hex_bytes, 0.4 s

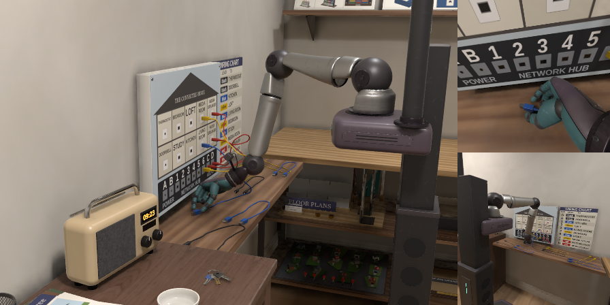R -94 602 1685, -43 73 -53, -77 0 63, 13, tips 15 27 124, 15 66 126, 6 44 74, -10 40 66, -21 39 59. Base. Camera 624, 0 24 97, 100 -1 0

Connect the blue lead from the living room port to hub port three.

7DC80D833800800800DBF800800800800800800800800800800800800800800800800800800
